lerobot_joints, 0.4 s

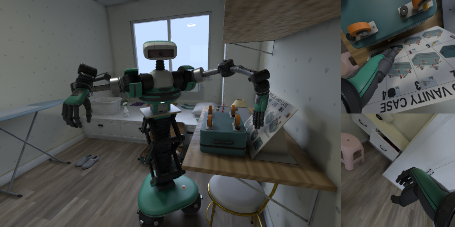R joints 133 98 -107 115 -115 86 -131, 423 -490 1116, 1 1 -100, 82 -57 0, 42, tips 15 18 125, 21 75 125, 4 76 125, -12 76 122, -28 78 109. L joints 114 37 -118 62 92 -88 -91, 598 396 1057, 27 78 -56, 28 50 82, 30, tips 55 -104 74, 27 -143 97, 4 -154 102, -18 -145 98, -40 -123 85. Torso joints 289. Base. Camera 1138 -412 1336, -88 38 -30, 41 91 -4
{"right_j1.pos": 132.7, "right_j2.pos": 98.3, "right_j3.pos": -107.4, "right_j4.pos": 115.4, "right_j5.pos": -114.5, "right_j6.pos": 86.4, "right_j7.pos": -130.8, "right_grip.pos": 44, "right_thumb_x.pos": 15.0, "right_thumb_y.pos": 18.3, "right_thumb_z.pos": 124.5, "right_index_x.pos": 21.0, "right_index_y.pos": 74.8, "right_index_z.pos": 124.8, "right_middle_x.pos": 4.1, "right_middle_y.pos": 75.8, "right_middle_z.pos": 125.0, "right_ring_x.pos": -12.4, "right_ring_y.pos": 76.3, "right_ring_z.pos": 121.8, "right_little_x.pos": -27.6, "right_little_y.pos": 77.8, "right_little_z.pos": 109.1, "left_j1.pos": 113.9, "left_j2.pos": 37.1, "left_j3.pos": -118.1, "left_j4.pos": 62.2, "left_j5.pos": 92.3, "left_j6.pos": -87.7, "left_j7.pos": -91.4, "left_grip.pos": 31, "left_thumb_x.pos": 55.2, "left_thumb_y.pos": -103.9, "left_thumb_z.pos": 74.3, "left_index_x.pos": 27.0, "left_index_y.pos": -143.4, "left_index_z.pos": 96.7, "left_middle_x.pos": 4.2, "left_middle_y.pos": -153.6, "left_middle_z.pos": 101.7, "left_ring_x.pos": -17.6, "left_ring_y.pos": -144.8, "left_ring_z.pos": 98.1, "left_little_x.pos": -40.1, "left_little_y.pos": -122.7, "left_little_z.pos": 85.2, "t1.pos": 288.5, "forward.pos": 0.0, "left.pos": 0.0, "turn_left.pos": 0.0}

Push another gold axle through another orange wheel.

{"right_j1.pos": 132.7, "right_j2.pos": 98.3, "right_j3.pos": -107.4, "right_j4.pos": 115.3, "right_j5.pos": -114.5, "right_j6.pos": 86.4, "right_j7.pos": -130.8, "right_grip.pos": 44, "right_thumb_x.pos": 15.0, "right_thumb_y.pos": 18.7, "right_thumb_z.pos": 123.8, "right_index_x.pos": 21.0, "right_index_y.pos": 75.0, "right_index_z.pos": 124.8, "right_middle_x.pos": 4.1, "right_middle_y.pos": 75.9, "right_middle_z.pos": 125.0, "right_ring_x.pos": -12.5, "right_ring_y.pos": 76.5, "right_ring_z.pos": 121.7, "right_little_x.pos": -27.5, "right_little_y.pos": 77.6, "right_little_z.pos": 109.1, "left_j1.pos": 109.2, "left_j2.pos": 44.3, "left_j3.pos": -112.8, "left_j4.pos": 66.2, "left_j5.pos": 95.5, "left_j6.pos": -76.1, "left_j7.pos": -97.3, "left_grip.pos": 31, "left_thumb_x.pos": 55.7, "left_thumb_y.pos": -103.8, "left_thumb_z.pos": 75.0, "left_index_x.pos": 27.2, "left_index_y.pos": -143.0, "left_index_z.pos": 97.0, "left_middle_x.pos": 4.1, "left_middle_y.pos": -153.8, "left_middle_z.pos": 101.6, "left_ring_x.pos": -17.5, "left_ring_y.pos": -146.9, "left_ring_z.pos": 96.0, "left_little_x.pos": -40.2, "left_little_y.pos": -122.5, "left_little_z.pos": 85.2, "t1.pos": 288.5, "forward.pos": 0.1, "left.pos": 0.1, "turn_left.pos": 0.0}
